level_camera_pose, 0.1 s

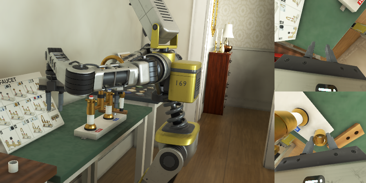R -110 418 1607, 0 100 0, -65 0 76, 41. L -312 321 1131, 1 100 0, 100 -1 -7, 35. Base. Camera 502, 1 20 98, 100 -6 0
R472605652500600500435500576041 L422580533501600500600499493035 B500500500

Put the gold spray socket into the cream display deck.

R475608649500600500435500576031
